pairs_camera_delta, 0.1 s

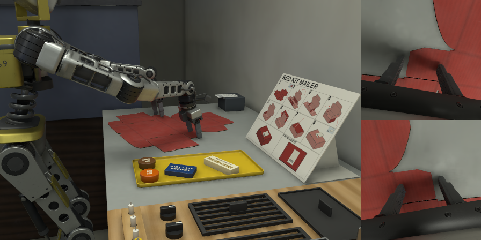R 60 51 1406, 21 85 48, 48 34 -81, 66. L -110 -34 1703, 18 95 26, 48 15 -87, 66. Base. Camera 465, -1 -96 -28

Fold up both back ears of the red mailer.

R: position x=-2 y=+1 z=+5 rotation rx=+0.3 ry=-0.1 rz=+0.5 grip=+1 | L: position x=+3 y=+4 z=-4 rotation rx=-0.5 ry=+0.1 rz=+0.0 grip=+1 | base forward=+0 left=+0 turn_left=+0.0
